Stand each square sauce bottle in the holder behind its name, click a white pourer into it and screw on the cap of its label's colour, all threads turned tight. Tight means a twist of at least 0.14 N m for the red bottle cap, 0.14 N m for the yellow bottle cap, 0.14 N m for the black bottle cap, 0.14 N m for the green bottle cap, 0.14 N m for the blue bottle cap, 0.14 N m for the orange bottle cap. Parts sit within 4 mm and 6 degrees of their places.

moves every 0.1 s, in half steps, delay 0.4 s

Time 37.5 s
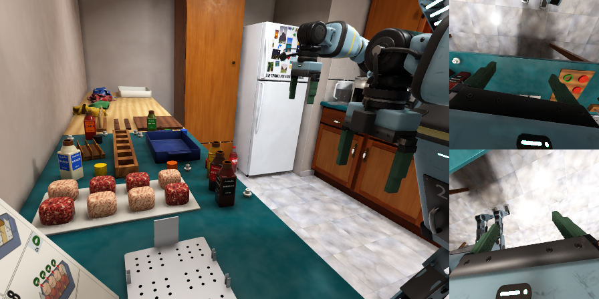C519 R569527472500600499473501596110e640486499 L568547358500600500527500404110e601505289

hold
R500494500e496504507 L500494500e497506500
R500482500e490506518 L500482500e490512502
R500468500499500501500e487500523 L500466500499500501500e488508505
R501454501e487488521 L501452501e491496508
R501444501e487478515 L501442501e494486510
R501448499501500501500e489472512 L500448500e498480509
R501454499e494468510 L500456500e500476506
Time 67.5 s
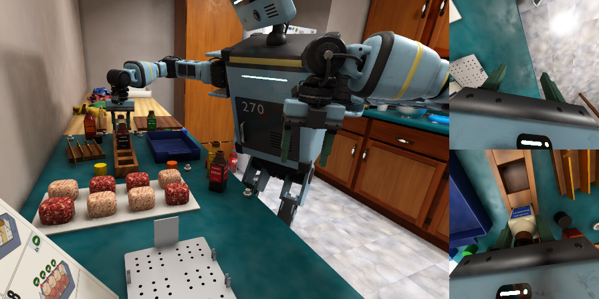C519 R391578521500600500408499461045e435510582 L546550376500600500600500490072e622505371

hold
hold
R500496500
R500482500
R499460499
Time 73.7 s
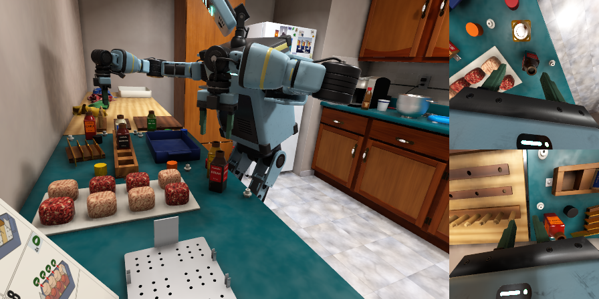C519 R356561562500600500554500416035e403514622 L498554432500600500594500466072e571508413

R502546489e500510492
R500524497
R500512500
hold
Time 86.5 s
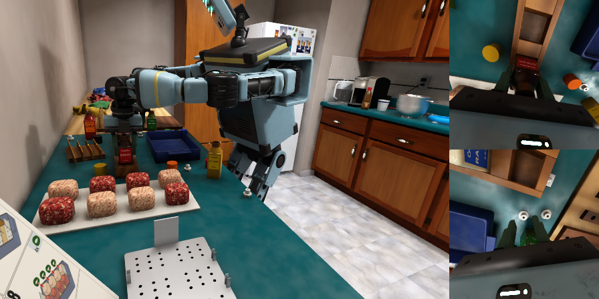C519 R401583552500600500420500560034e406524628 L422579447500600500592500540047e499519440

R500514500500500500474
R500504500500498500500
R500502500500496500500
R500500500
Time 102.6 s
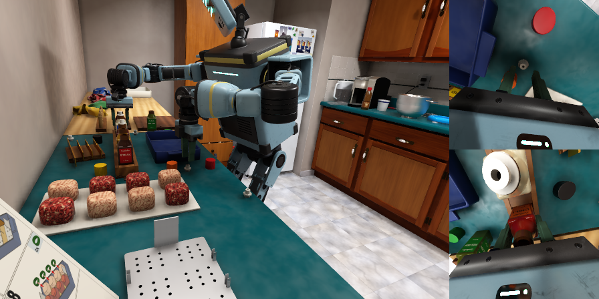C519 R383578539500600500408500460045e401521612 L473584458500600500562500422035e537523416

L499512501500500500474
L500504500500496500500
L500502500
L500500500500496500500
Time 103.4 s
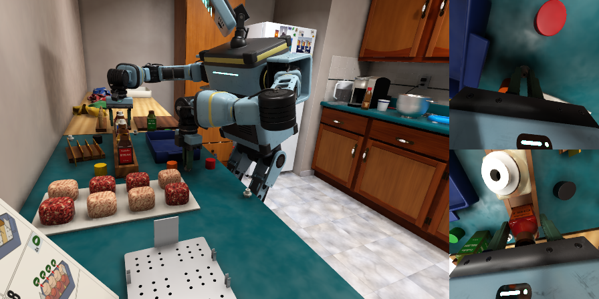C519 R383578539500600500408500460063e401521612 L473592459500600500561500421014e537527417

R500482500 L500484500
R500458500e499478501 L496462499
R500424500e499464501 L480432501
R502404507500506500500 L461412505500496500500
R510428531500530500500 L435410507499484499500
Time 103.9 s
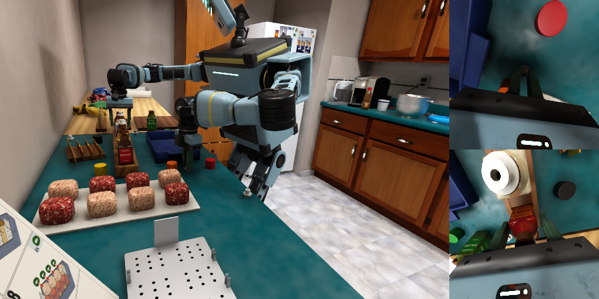C519 R383578539500600500408500460063e401521612 L473592459500600500562500421014e537527417

R520472556500558500472 L414420506499472499500
R522510565497580500500 L397430510500468500500
R522534562497594500500 L389440511500466500500e413464546
R520546558499598499500e523506558 L387450509499466501500e413464556
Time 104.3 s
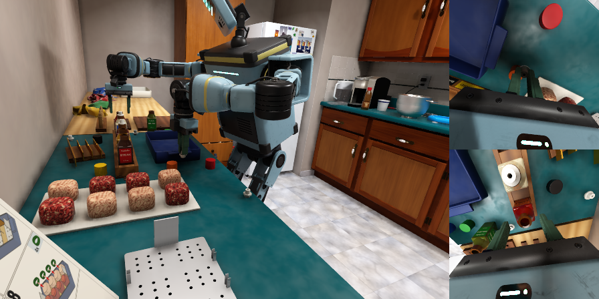C519 R384561540500600500407500464063e401515613 L467577459500600500564500423014e533521418

R517548553499598499500e524504554 L386454508499468501500
R515552546497590500500e524504548 L389456508499468501500
R517560542499578499500e522512541 L393460509499470501500
R510556528500548500500e514512523 L408466507500480503500
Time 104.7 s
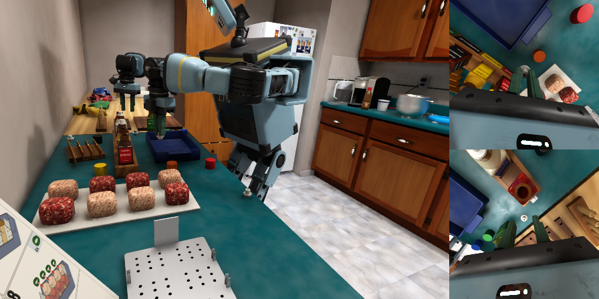C519 R388564553500600500403500524035e404515625 L444562461501600500581499441014e516514425

R505550512500518500500 L427476504500488503500
R503534503 L455494500
R501518499 L480512498
R501508499 L496516496
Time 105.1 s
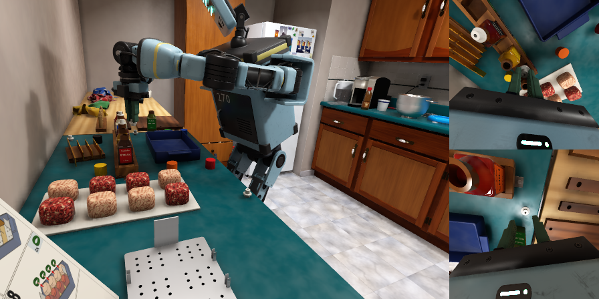C519 R392576563500600500435500576035e409517636 L421553463501600501592499460014e497507441

R500502500500500500500 L501512499
R500500500
L500502500
hold
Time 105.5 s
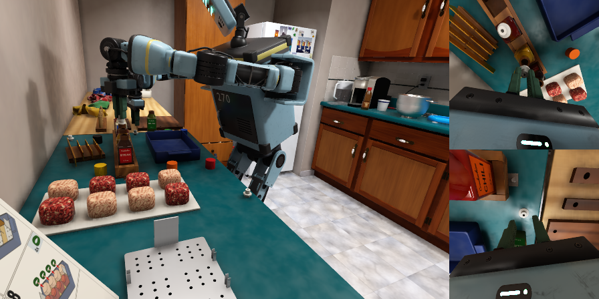C519 R392582563500600500438500578035e410518637 L413553464500600501593500464014e489505452

hold
R500500500 L500508506
L502516510
L502520507
L500520503
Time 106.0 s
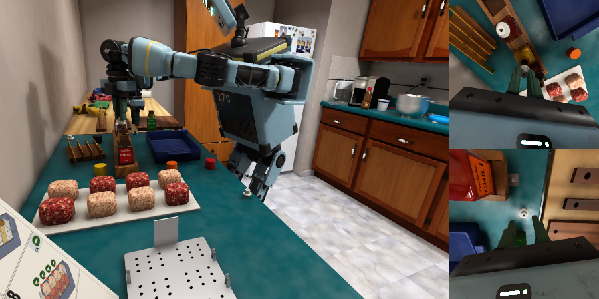C519 R392583563500600500438500578035e410519637 L414554464500600500593500463014e490506452

L501518501
L500514500
L500510500
L500508500
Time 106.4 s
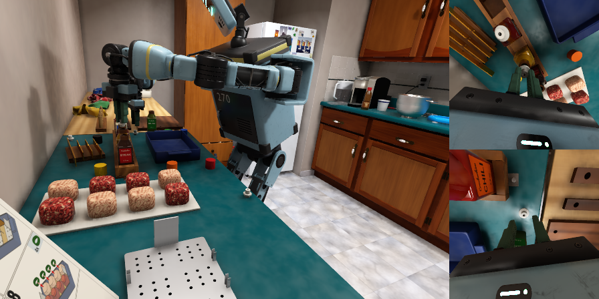C519 R392583563500600500438500578035e410519637 L414556465500600500593500463014e490508452

hold
L500502500
hold
hold
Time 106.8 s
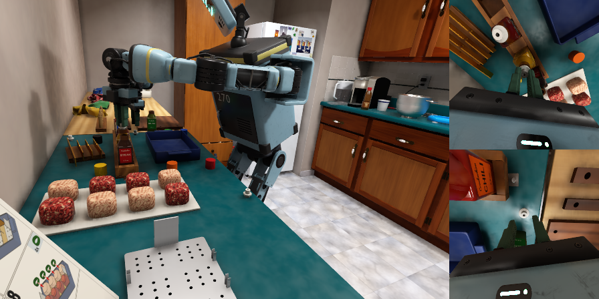C519 R392583563500600500438500578035e410519637 L414560465500600500593500463014e490509452

L500514500
L500528500
L500536500
L499544499
L499542499
hold
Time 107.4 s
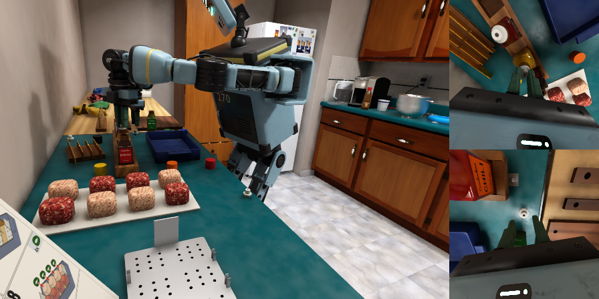C519 R392582563500600500438500578035e410519637 L414561465500600500593500463014e490510451

hold
hold
R496514496500502500500 L499522499
R497528497500504500500 L499506499501500499514
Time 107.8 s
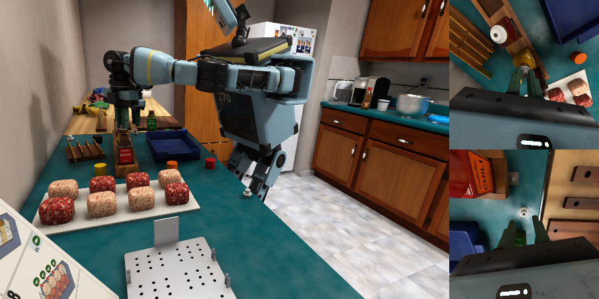C519 R393582564500600500438500578035e410518636 L414561465499600500593501463014e490511452

R498536496 L499504499
R500534497 L500502500
R500524500
R500514500500500500474
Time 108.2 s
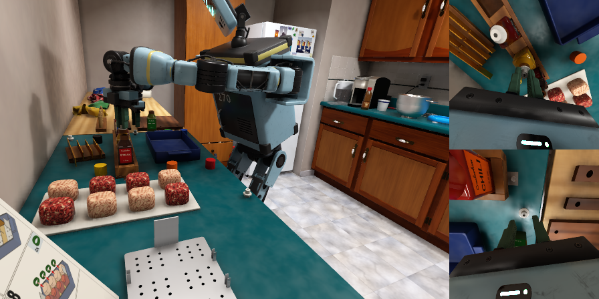C519 R393585563500600500438500579035e410519636 L414561465500600500593500463014e490511452

R500506500500498500500
R500502500500496500500
hold
hold
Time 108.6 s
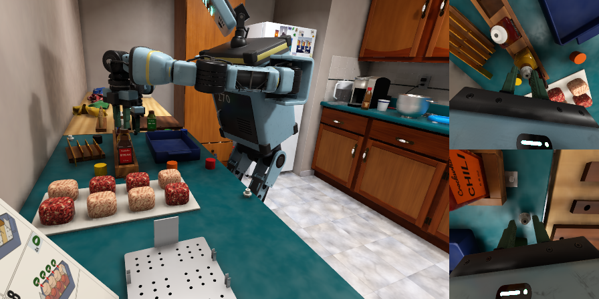C519 R392591563500600500439500579035e410521636 L414561465500600501593500463028e490511451

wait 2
R500482500 L501486499
R500458500 L507468493e504476493
R497420497 L535460470
R497392492 L569470444499498499500
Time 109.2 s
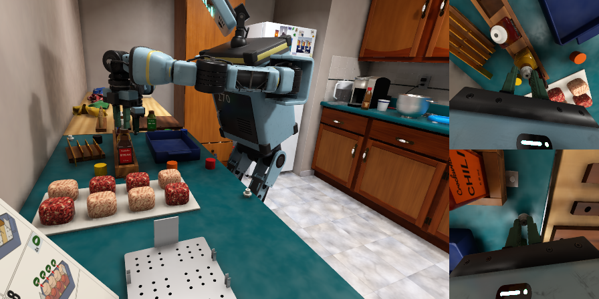C519 R392591563500600500438500578014e410521636 L414561465500600501593500463028e490511451

R490376472 L592490427501496499500
R483380453e472468451 L599510425501494499500e593510408
R472400427503502500500 L605526427501492499500e600514415
R464426409 L607530432500490500500e608518424
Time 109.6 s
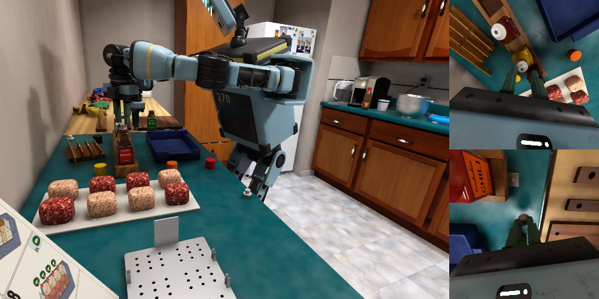C519 R392582563500600500438500578014e410519636 L417556463500600500593500463028e493507447

R465452410 L608534436500490500500e608520436
R473470428 L610534440501490499506e609520447
R483494458 L613534445500490497500e614518457
R492512482 L615532450500492497500e618516466
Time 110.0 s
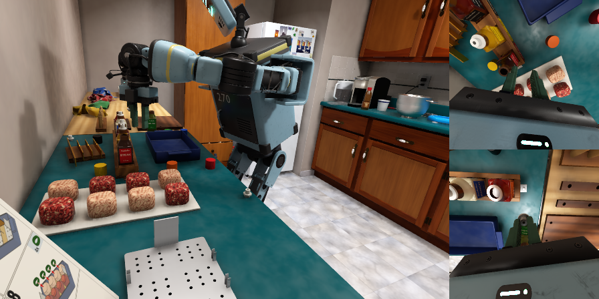C519 R388557553500600500438500578014e405513627 L437556447500600500595500467028e512509428

R498516496 L615532455501492499500e620514476
R500510500 L615532458500490500500e624510484
R500506500 L620534462500490500500
L621532466500492500500
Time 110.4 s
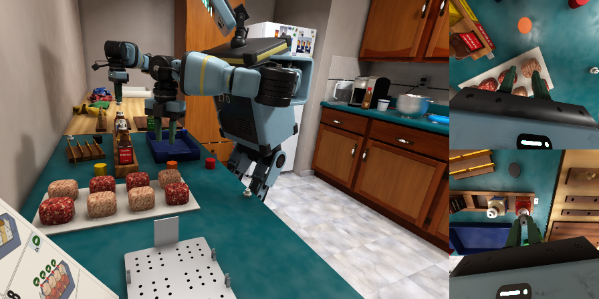C519 R383550538500600501438500578014e400510610 L461563434500600500597500475034e536513416

L620532471501492499500
L622532475500490497500
L618532479
L608532484500496500500
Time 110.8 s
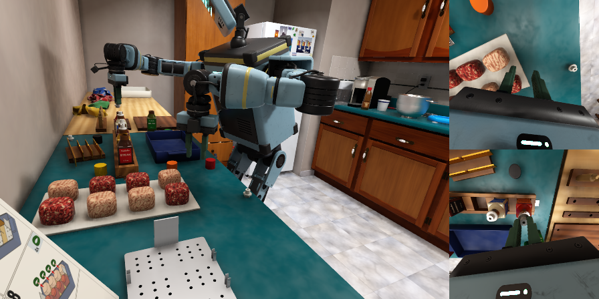C519 R382553537500600501438500578014e400511610 L487570425500600500598500481034e563516412

L577530491
L544526496
L517520499
L504514498
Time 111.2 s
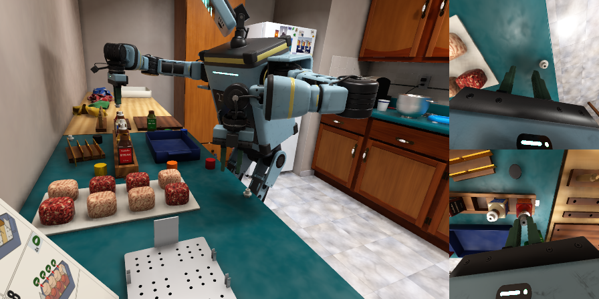C519 R382552537500600500438500578014e400511610 L509576420500600500599500487034e590516418

L500508500
hold
hold
R504508504
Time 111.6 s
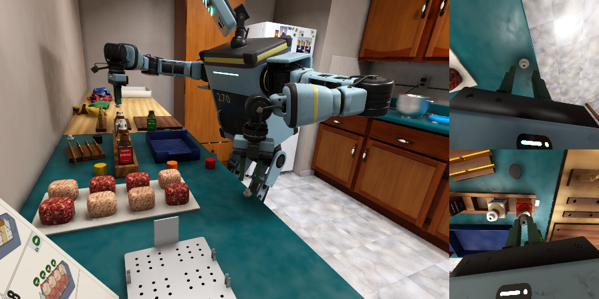C519 R382552537500600500438500578014e400511610 L524582418500600500599500488034e600515423

R510514506
R510518506
R504518504
R501518501
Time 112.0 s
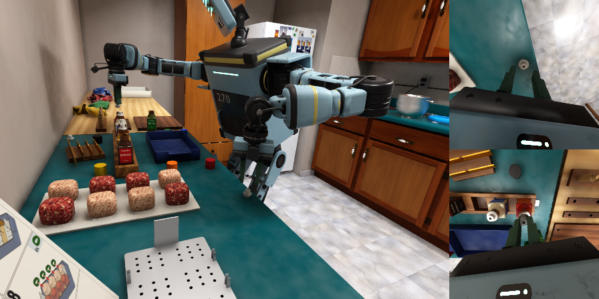C519 R382553537500600500438500578014e400511610 L524584418500600500599500488034e600515423

R500516500
R500512500
R500508500
hold
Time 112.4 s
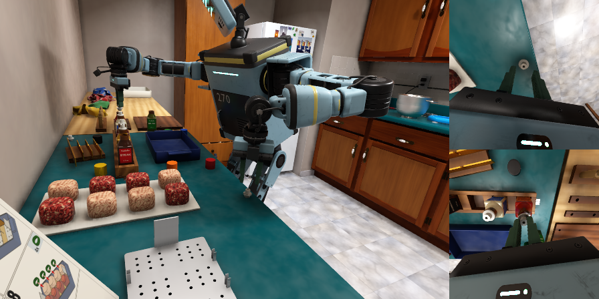C519 R384556539500600501438500578014e400513611 L524584418500600500599500488034e600515423

hold
hold
R500514500
R500528500
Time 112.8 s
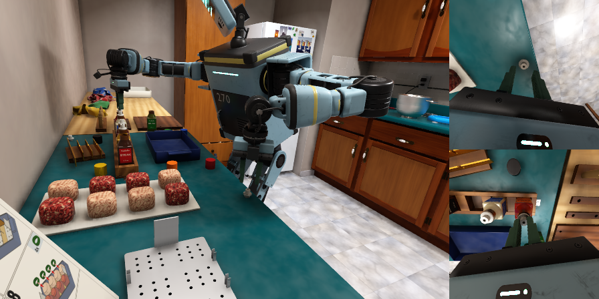C519 R384558539500600501438499579014e400514612 L524584418500600500599500488034e600515423

R501532501
R501540501 L499502499
R501540501
hold
hold
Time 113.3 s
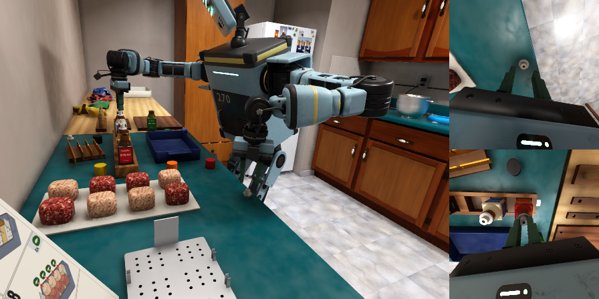C519 R384560538499600500438500579014e400514612 L524583418500600500599500488034e600515423

R501518501 L494514500500502500500
R501506501503498497514 L494528500500504500500
R501504501 L496534499
L499534499
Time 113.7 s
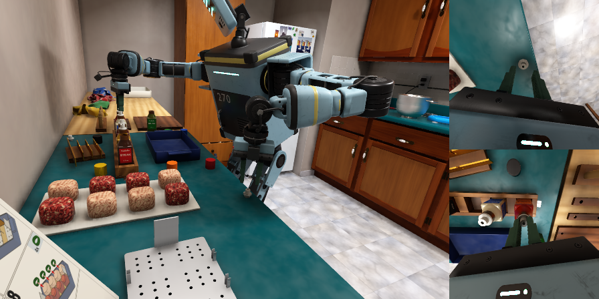C519 R384561538499600499438500579014e400515612 L524584418500600500599500488034e600515422

R501504499 L500524500
L500514500500500500474
R500504500 L500506500500498500500
L500502500500496500500
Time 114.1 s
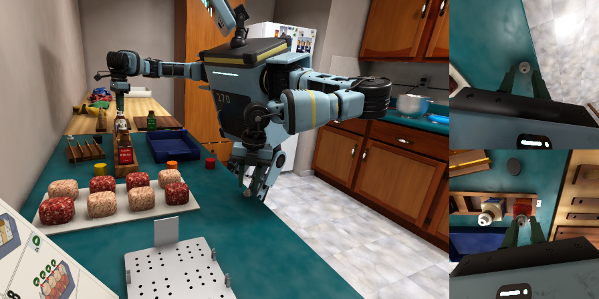C519 R384561539500600500438500578028e400515612 L524589418500600500599500486034e599516422

L500500500500496500500
hold
hold
hold
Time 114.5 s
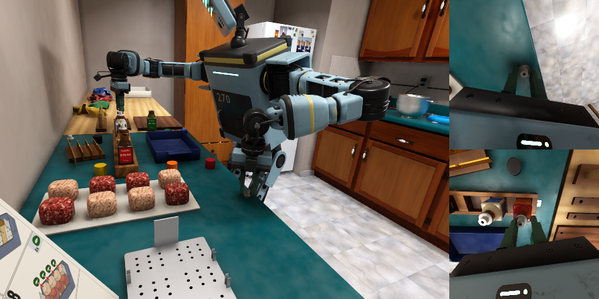C519 R384561538500600500438500578028e400515612 L524592418500600500599500486024e598517422

hold
R500486500 L499482501
R504468504500498500500 L492462503
R524456524500482500500 L468442509
R544458547500460500500e513478549 L439432518e446492476
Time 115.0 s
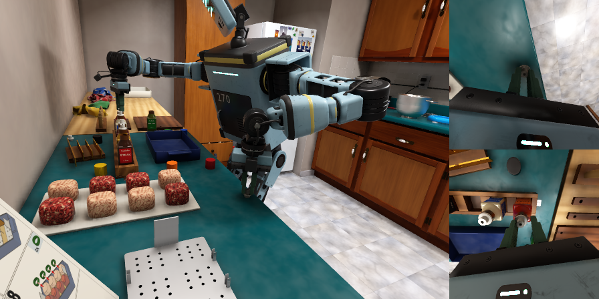C519 R384561539500600500438500578028e400515612 L524592418500600500599500488014e598517422

R553476561500436500500 L411434525
R558498565501418499540 L395446527
R560514565504412498540 L390460530
R560516562503410500537 L386462529
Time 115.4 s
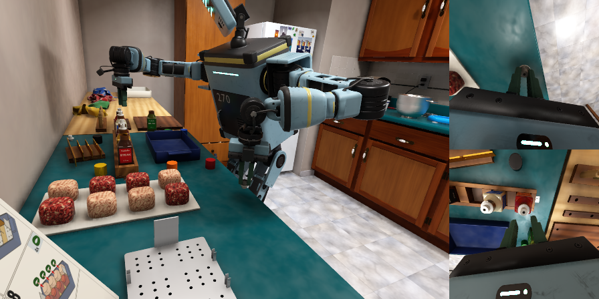C519 R388554542500600500430500572028e401513614 L519583419500600500599500488014e597516421

R559518560501414499500 L386464532e376492489
R553520558501424499500 L386466532e379488497
R541522544501450499500 L384466531e379486507
R527526527501478499500 L384468531500500500500
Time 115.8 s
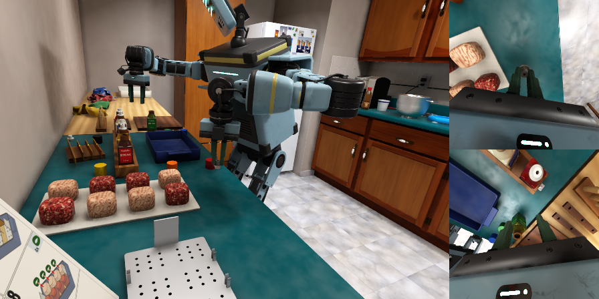C519 R400553555499600500402499520057e405512628 L497572425500600500599500488014e576516414

R512520511 L384466531
R504516504 L384468531
L384466531
R500502500 L384466531
